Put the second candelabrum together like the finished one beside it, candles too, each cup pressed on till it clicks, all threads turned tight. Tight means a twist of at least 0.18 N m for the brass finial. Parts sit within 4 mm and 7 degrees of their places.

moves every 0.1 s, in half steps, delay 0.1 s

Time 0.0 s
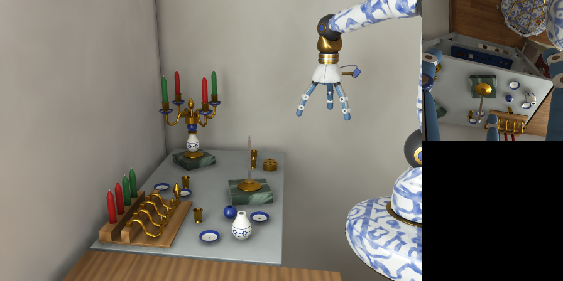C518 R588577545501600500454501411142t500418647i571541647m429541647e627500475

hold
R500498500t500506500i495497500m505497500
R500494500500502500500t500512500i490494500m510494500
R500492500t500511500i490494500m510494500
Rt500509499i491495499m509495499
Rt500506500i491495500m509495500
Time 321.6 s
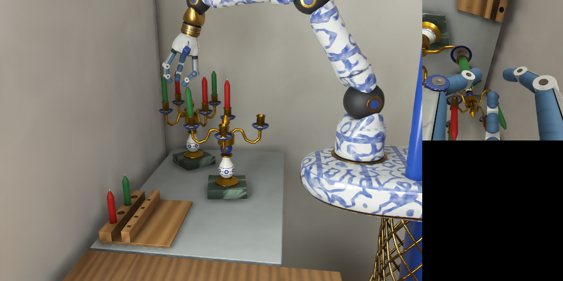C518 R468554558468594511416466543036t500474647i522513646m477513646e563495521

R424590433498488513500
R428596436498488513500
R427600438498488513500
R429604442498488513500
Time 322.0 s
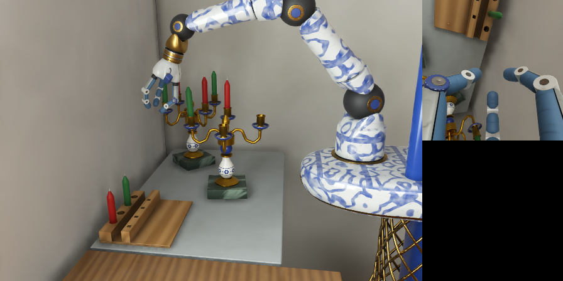C518 R452573544460591506415461536036t500474647i523513646m477513646e553503517

R433604444498490513500
R435606445498490513500
R439602447497490511500
R452586458498492508500
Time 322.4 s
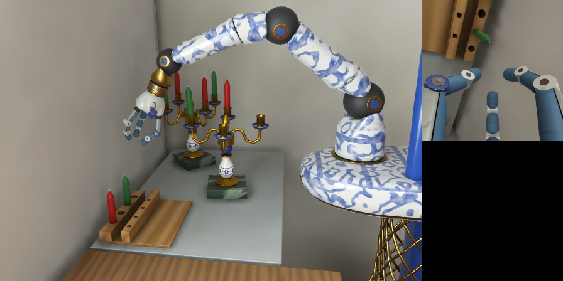C518 R438595532453588502416455530036t500474647i523513646m477513646e542516515

R468566473
R485536486
R495514496499500503500
hold
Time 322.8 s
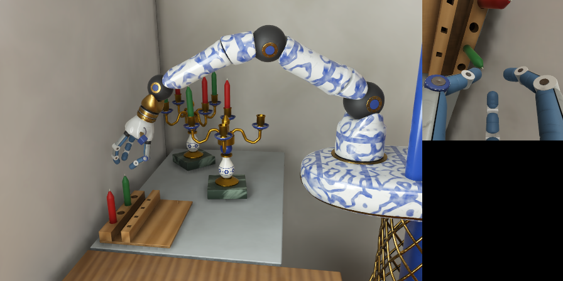C518 R432606527451587500416453528036t500474647i523513646m477513646e538522514

hold
R499524498
R501552497
R501570497501500502500
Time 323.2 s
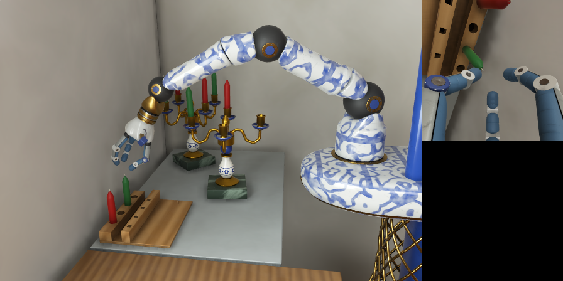C518 R432610526450587500417452528036t500474647i523513646m477513646e536524515

R502570499
R500556500
R500540500
R500520500
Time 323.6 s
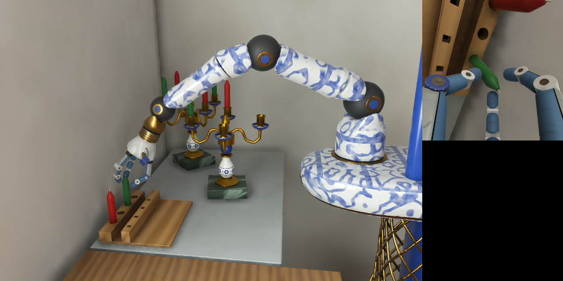C518 R432623526450587500417452528036t500474647i523513646m477513646e533529515

hold
hold
Rt500503500i498499500m502499500
Rt500505500i496498500m504498500
Rt500505500
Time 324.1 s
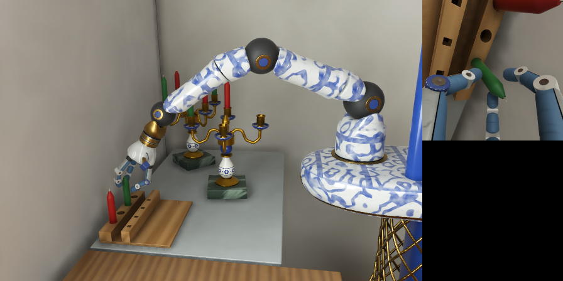C518 R432625526450586500417452528032t500476647i521512646m479512646e533530515

Rt500505500i496498500m504498500
Rt500505500i496498500m504498500
Rt500505500i496498500m504498500
Rt500505500i496497500m504498500
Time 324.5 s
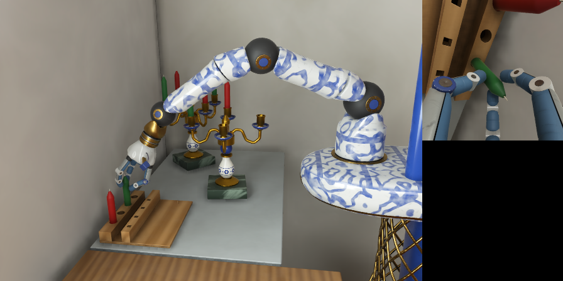C518 R432625526450586500417452528022t500482647i517510647m483510646e533530515

Rt500503500i496497500m499500500
Rt500505498i493496497m506496497
Rt500510494i487492492m514491492
R500498500t500513493i485491490m517490490
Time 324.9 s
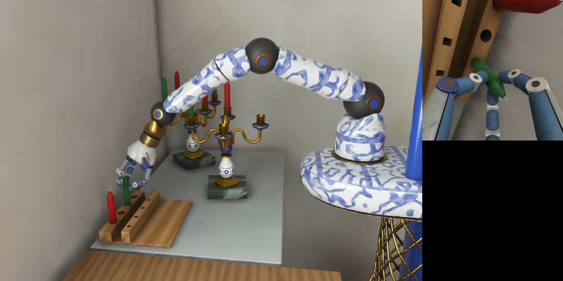C518 R432625526450587500417452528018t500484647i515508646m484509646e533530515

R500480500
R501458502i485493491m516491491e510482489
R506444503500500500500
R515438503i484493491m517491491
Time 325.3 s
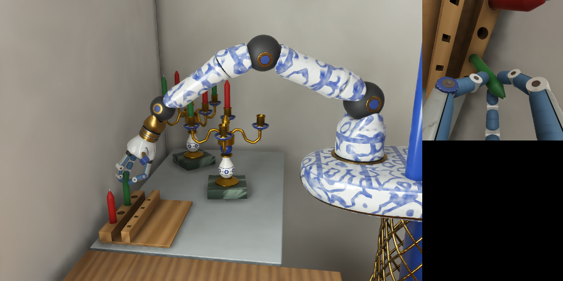C518 R432618526450587500417452528016t500485646i514508646m484509646e535526514

R543428514t500513493i483492490m518490489
R571418523i484492491
R593412529501502497500
R602414531m519490490
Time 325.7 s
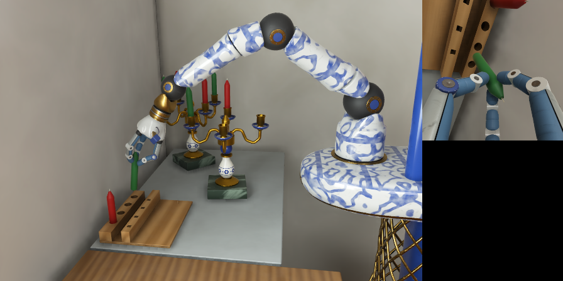C518 R445601531450586501417452528016t500486646i514508645m484509646e547509516

R604418532500502496500
R605420534500502496500
R605422534500502496500
R608422534501502495500i483493491m519490489
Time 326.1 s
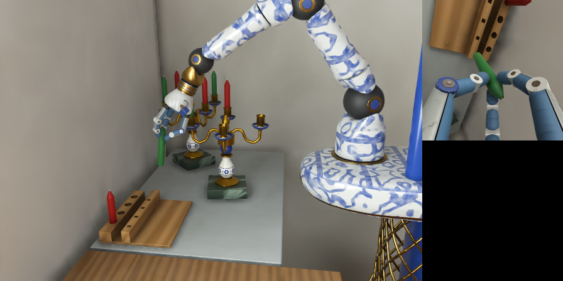C518 R467584537451587501417453529016t500486646i514508645m484509646e568492519

R609426536
R611428535500502496500
R612430537500504496500
R613432536500502496500
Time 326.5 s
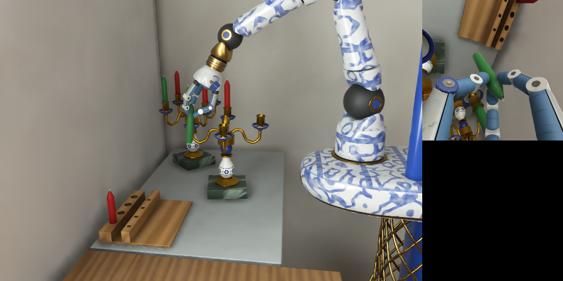C518 R489569544452588502417454531016t500486645i514508645m484509646e592482525

R616436536500502496500
R617438538501502495500
R617442538501502495500
R620446539501502495500
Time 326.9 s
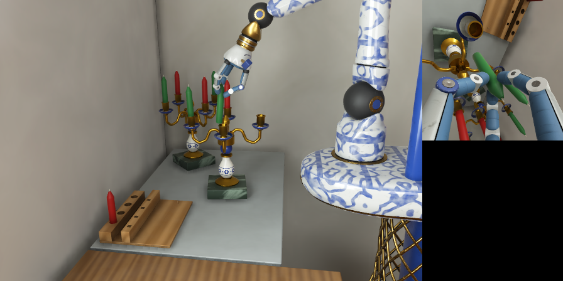C518 R514556552454589503416455532016t500486645i514508645m484509646e620482535

R621454541500502496500e625532527
R618466540500502496500e616538520
R595486532e589536510
R569500522i483494491m520490489
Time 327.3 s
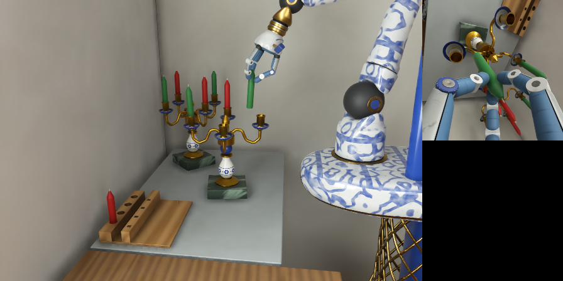C518 R537550559455589503416456533016t500486645i514508645m484509646e645489539

R535506512
hold
R501500502
hold
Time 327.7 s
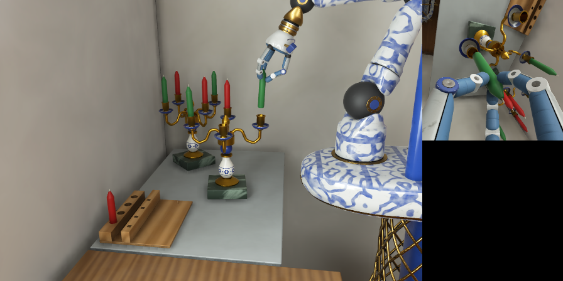C518 R542550561456590503416457533016t500486645i514508645m484509646e648491539

R501502502502502499500
R499514503502502496500
R499528503506502494500
R498530501
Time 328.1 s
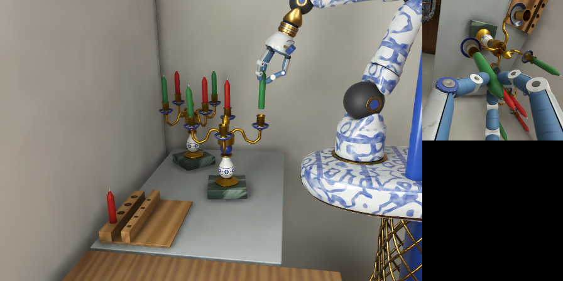C518 R542553561458591505415459533016t500486645i514508645m484509646e647490538

R500526500t499511494i483494491m520491488
R500518500
R500516500
R498512501
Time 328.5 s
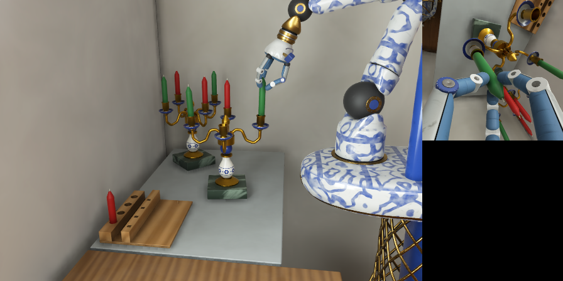C518 R542558561458591506415459533016t500486645i514508645m485509646e646490538

R498510501
R500506500
hold
hold
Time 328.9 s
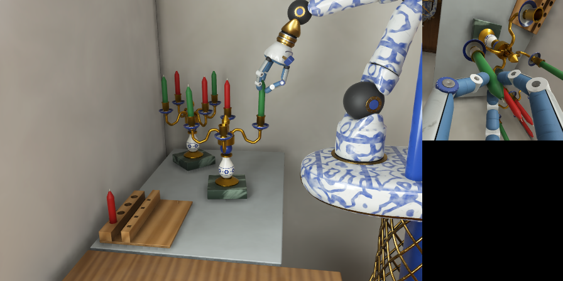C518 R542559561458591506415459533016t500486645i514508645m484509646e646490538

hold
R500508500501500502500t499511495i483495491
R500518500
R500524500501500502500
R500522500
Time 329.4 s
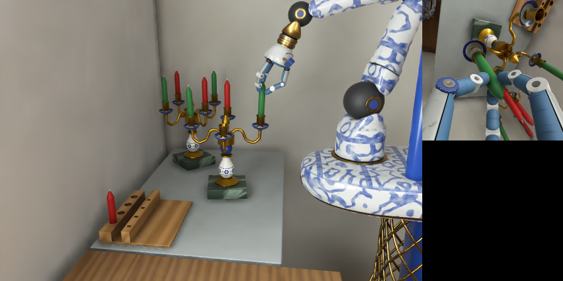C518 R542562561458590506415458533016t500486645i514509645m484509646e646490537

R500514500
hold
Rt499510495
hold
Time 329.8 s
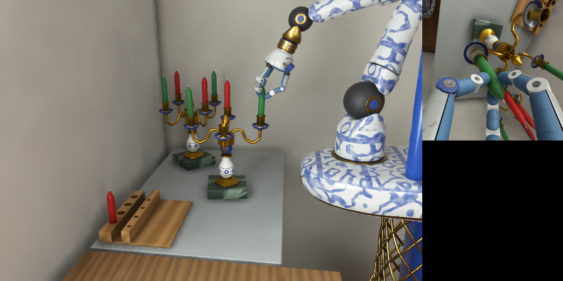C518 R542564561457590507415457532016t500487645i514509645m484510646e645490537

Rt499507497i487495494m516492492
R497500499t500502499i495498498m506497498
Rt500499500i501500500m499500500
Rt500499500i501501500m499501500
R500496500t500498500i501501500m499501500
R503474501t500498500i501501500m499501500
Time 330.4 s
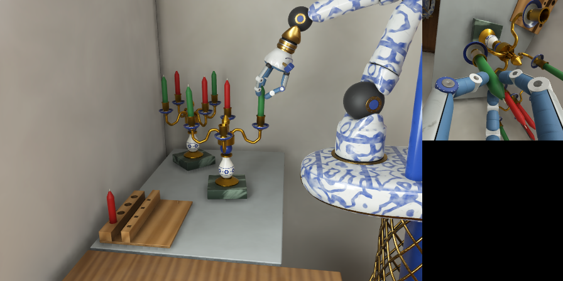C518 R541564561457590507415458532020t500485646i516510646m482511647e645490537

R502448499t500493500i505503500m495502500
R499434498t500491500i506503500m494503499
R489436493t500492501m496502500
R459454478i503501501e468486505
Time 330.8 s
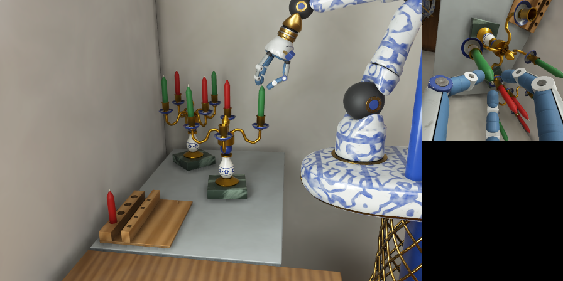C518 R541552561457590507415458532034t500476646i521513646m478513646e647490537

R427478462i502500501
R401504449498498501500t500499500
R389520440497498502500
R385534438497498502500t500499500
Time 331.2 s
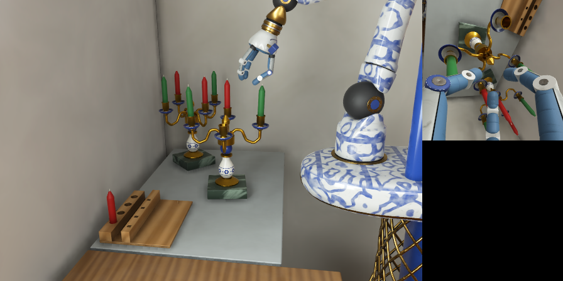C518 R522551551458590506415458532036t500474646i523513647m477514647e629484536

R386542439497498502500
R387548441496496505500
R390550442496496505500
R391554443
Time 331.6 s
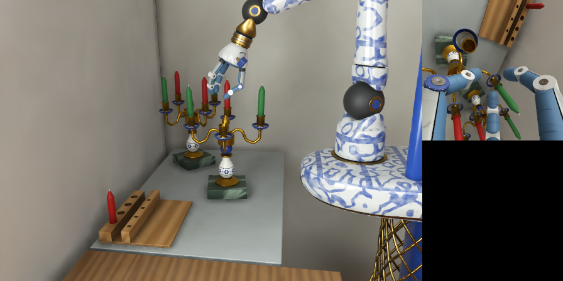C518 R499560538457590503415458532037t500474646i523513647m477514647e604481528

R391558443496498505500
R393560444496496505500
R393560444496496505500
R393562444
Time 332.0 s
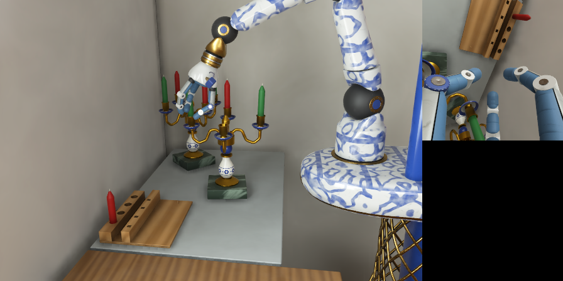C518 R476572526456590500415458531037t500474646i523513647m477514647e580486519

R394564446496498505500
R395566448495498503500
R395566448495498503500
R395568448496496505500
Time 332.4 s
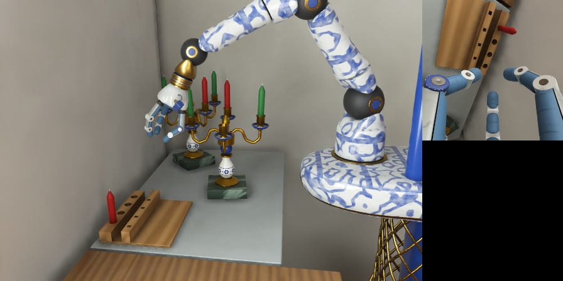C518 R454586515456590497414459531037t500474646i523513647m477514647e558499513

R397570447496496505500
R401570449
R404568450498498504500
R421560460
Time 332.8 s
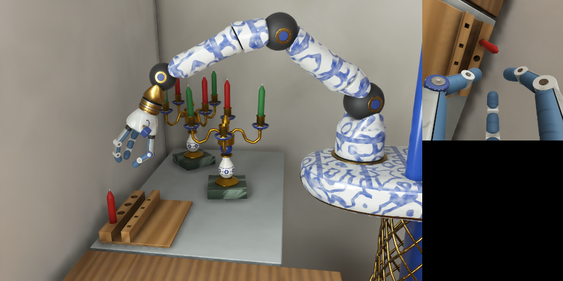C518 R434600504455589494414458530037t500474646i523513647m477514647e540520509

R445548474
R472526488
R489510497
hold
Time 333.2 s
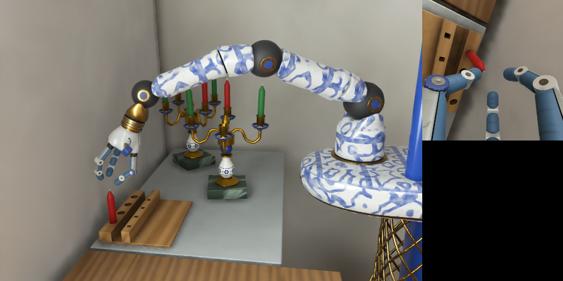C518 R426607500454589494414458530037t500474646i523513647m477514647e534531508

R499500503
hold
hold
R498524501
R497550499498500501500
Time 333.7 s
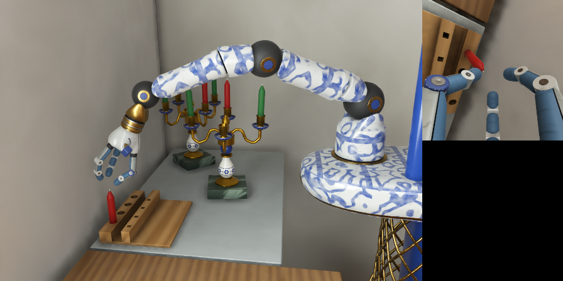C518 R426607500453588494415457530037t500474646i523513647m477514647e534532508

R497568499
R500568500
R501556502
R500540500
